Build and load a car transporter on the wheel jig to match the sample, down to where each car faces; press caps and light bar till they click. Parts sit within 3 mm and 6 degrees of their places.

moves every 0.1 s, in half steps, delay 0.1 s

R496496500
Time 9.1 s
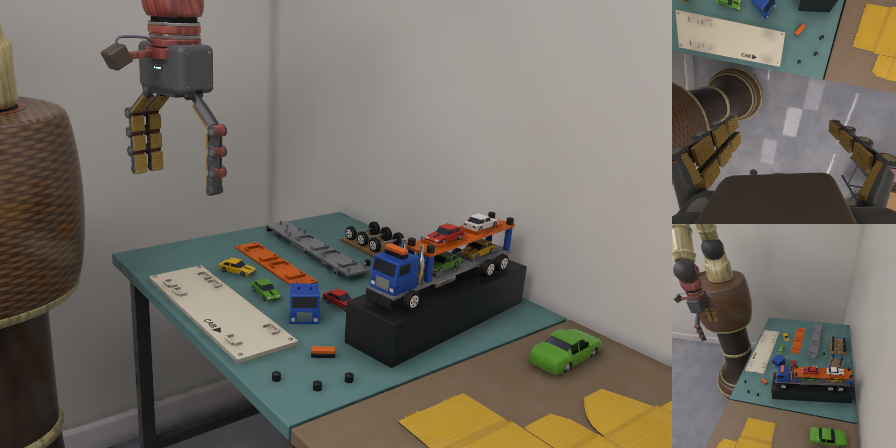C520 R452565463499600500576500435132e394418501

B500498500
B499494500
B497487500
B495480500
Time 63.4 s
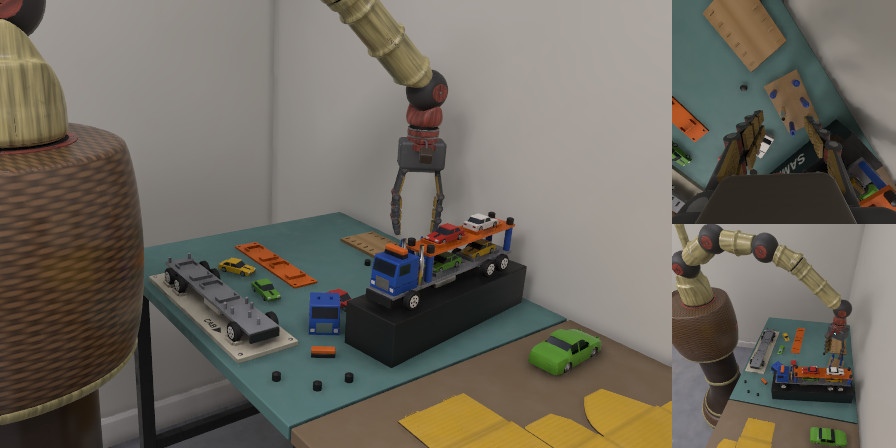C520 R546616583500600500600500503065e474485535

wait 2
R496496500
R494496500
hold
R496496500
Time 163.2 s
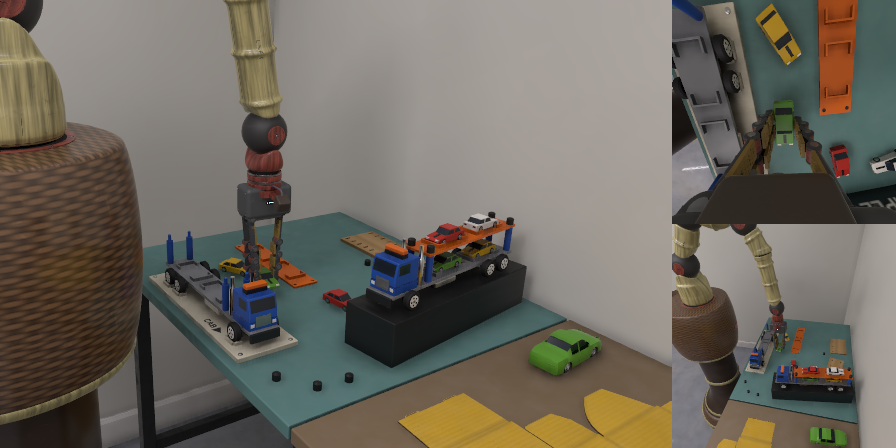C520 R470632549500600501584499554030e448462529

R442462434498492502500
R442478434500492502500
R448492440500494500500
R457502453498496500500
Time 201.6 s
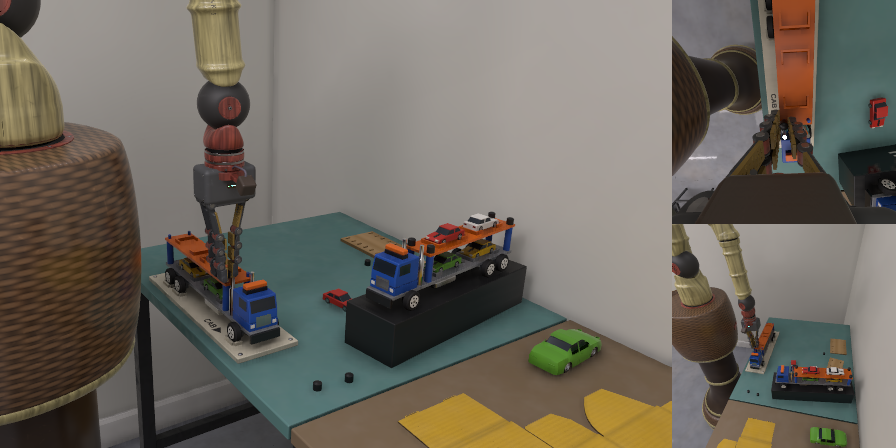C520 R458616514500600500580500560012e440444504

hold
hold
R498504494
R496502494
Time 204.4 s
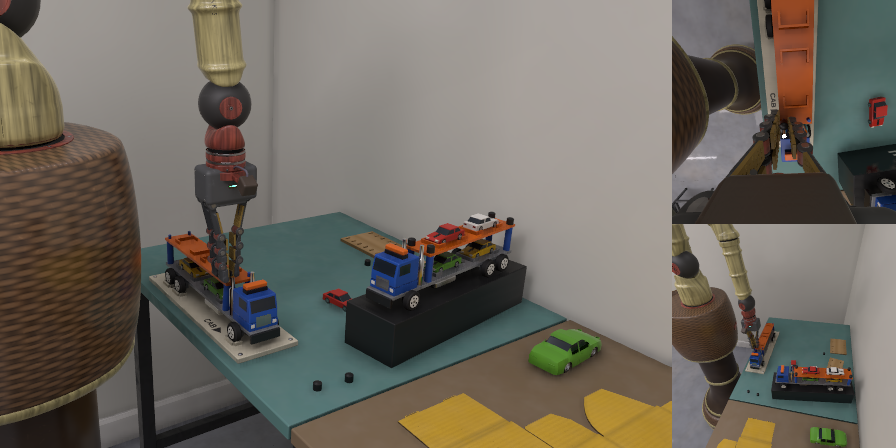C520 R459616514500600501580500560012e441444503

R496502494
R496502494
R496504494
R494504494
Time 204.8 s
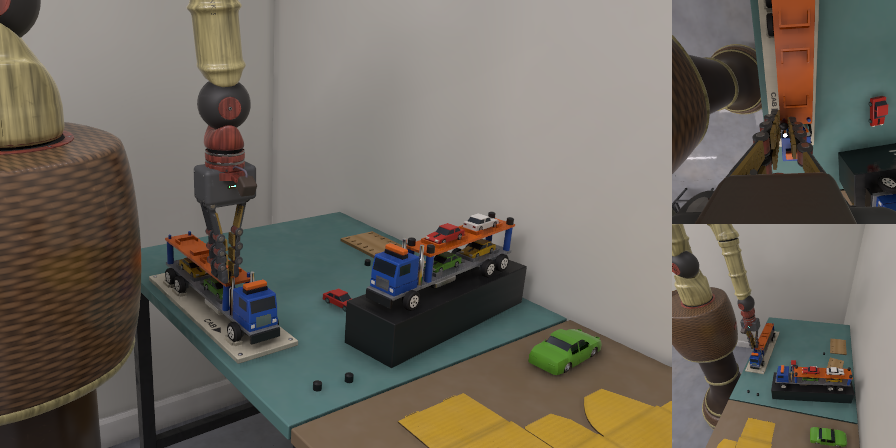C520 R459616513500600501580500560012e441444503

hold
R494502496
hold
R494502498
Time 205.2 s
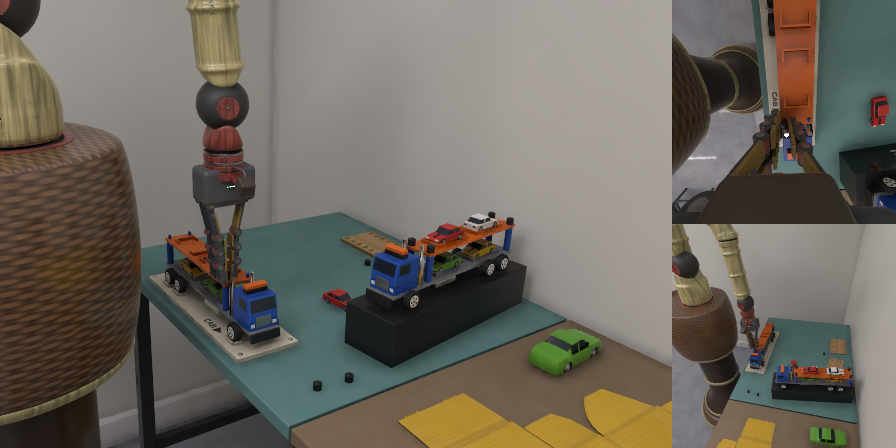C520 R458616513500600501580500560012e440444503

hold
hold
R496504498
R494504500
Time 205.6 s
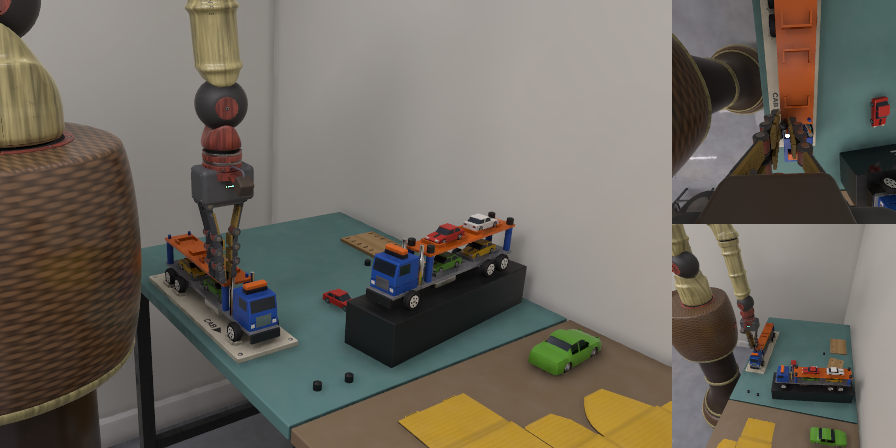C520 R458616513500600501580500560012e440444503

R494502500
hold
R496502500
R496504502
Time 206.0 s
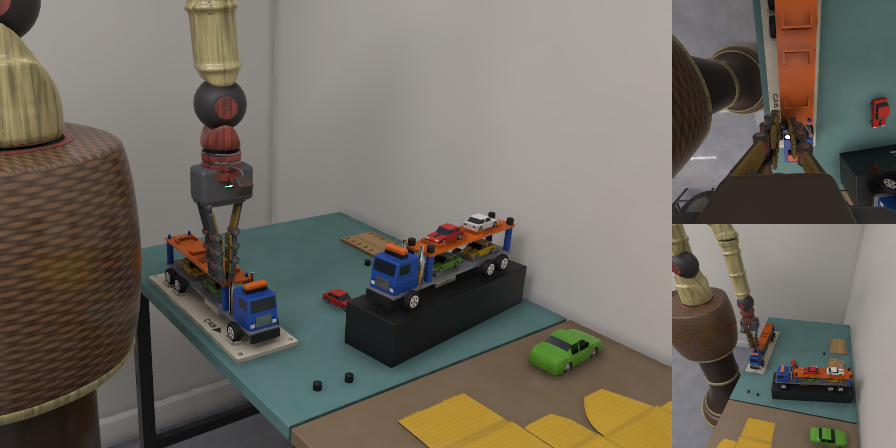C520 R457616513500600501580500560012e440444503

hold
R496502500
R496502500
R498502500
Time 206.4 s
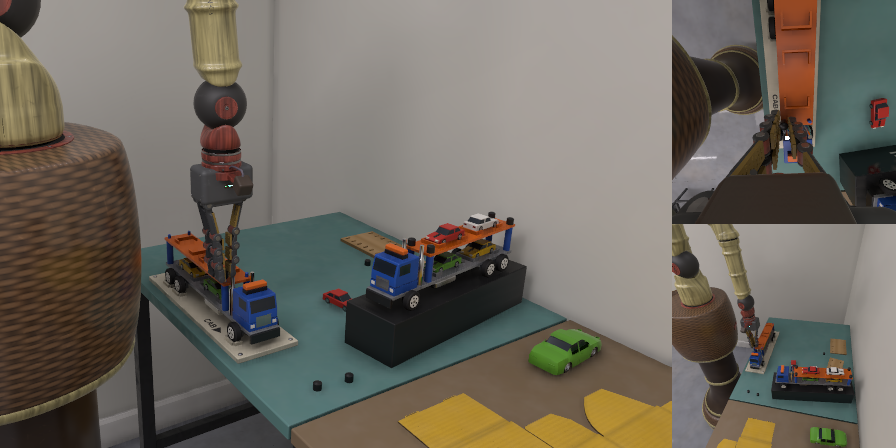C520 R457616514500600501580500560012e440444504

R500502500
R500504500
R500502500
R500502500
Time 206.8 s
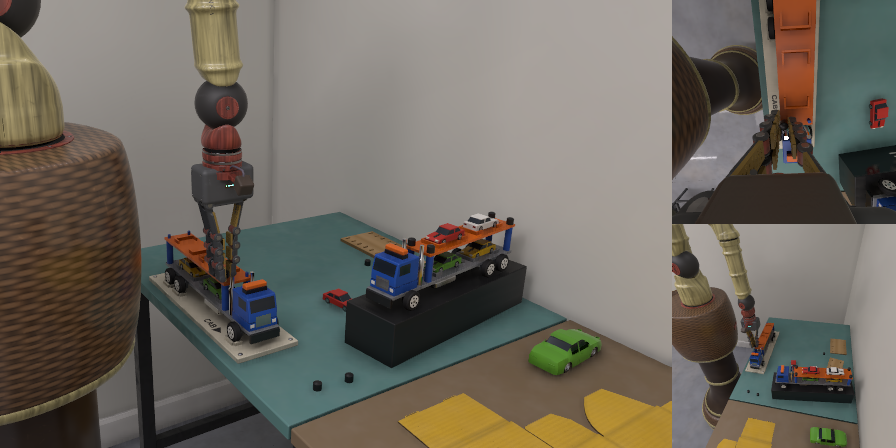C520 R457616514500600501580500560012e440444504

R502502500
hold
R502504498
hold
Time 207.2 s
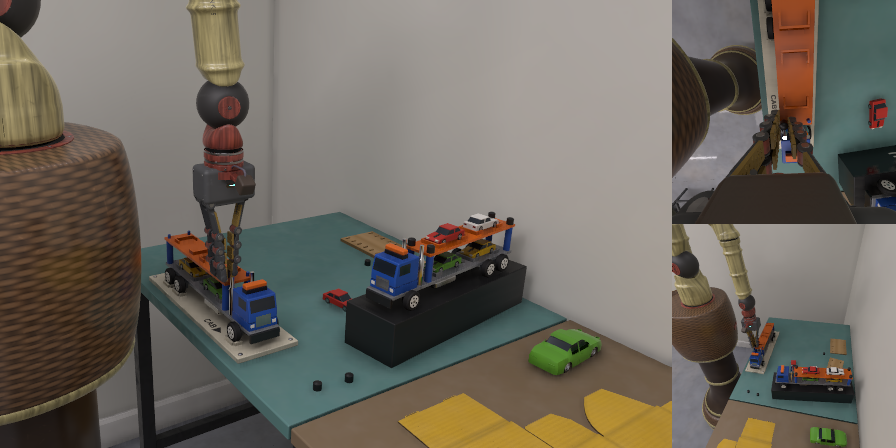C520 R458616514500600500580500560012e440444504

R502502498
R502502496
hold
R500502496
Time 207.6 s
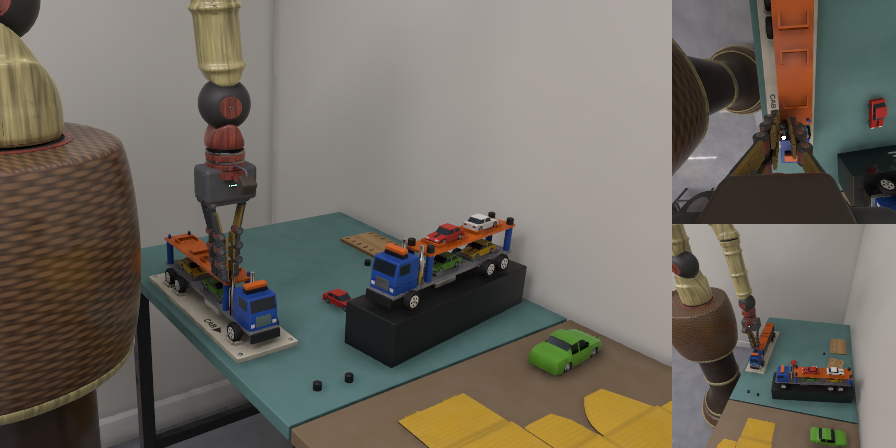C520 R459616514500600500580500560012e441444504

hold
R500502494
R498502494
R498504494
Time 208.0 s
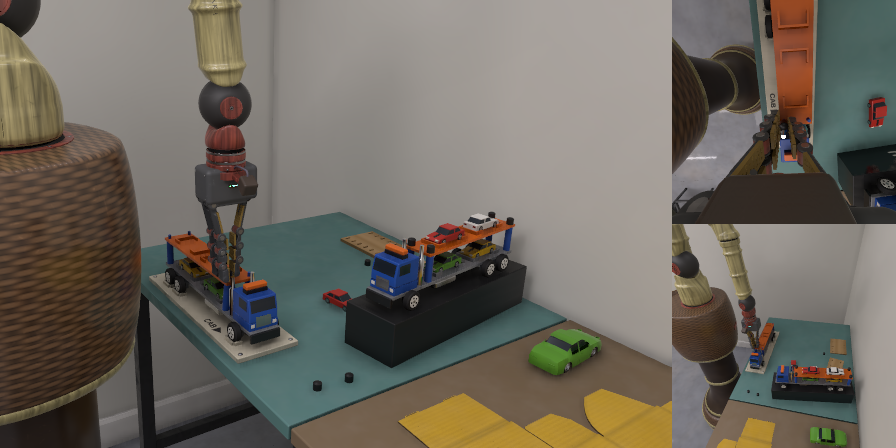C520 R459616514500600501580500560012e441444504

hold
R498502494
R496502494
R496502494
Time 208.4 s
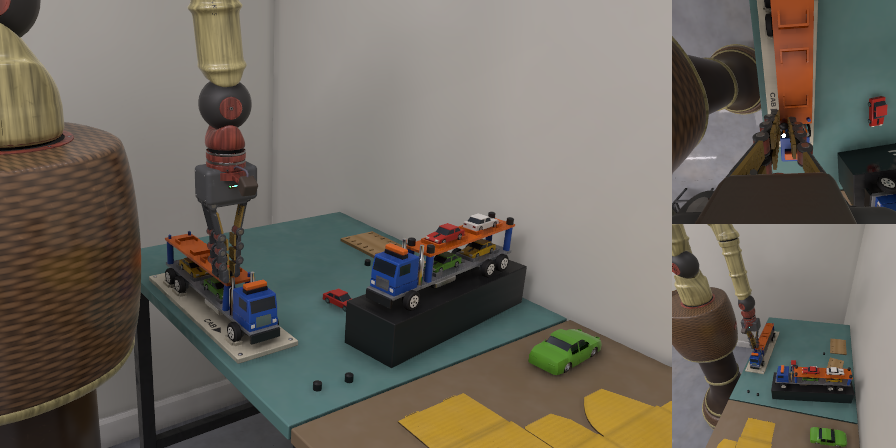C520 R459616513500600501580500560012e441444503

R496504494
R494504494
R494502494
hold
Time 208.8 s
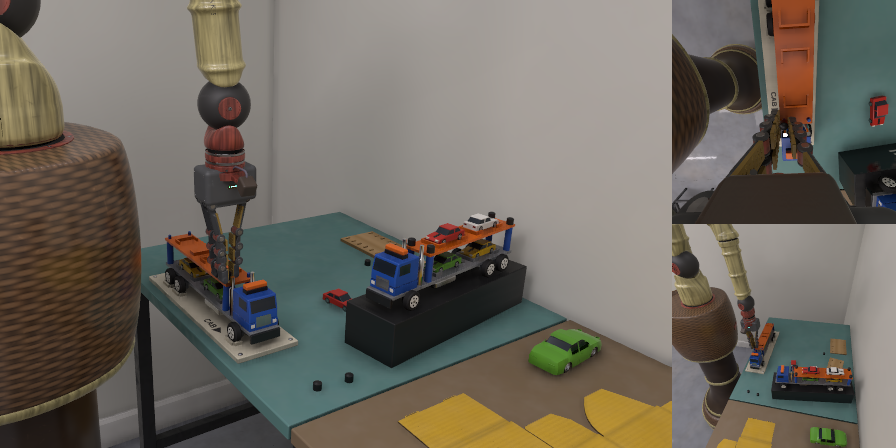C520 R459616513500600501580500560012e441444503

hold
R496504496
R494504498
R494502498
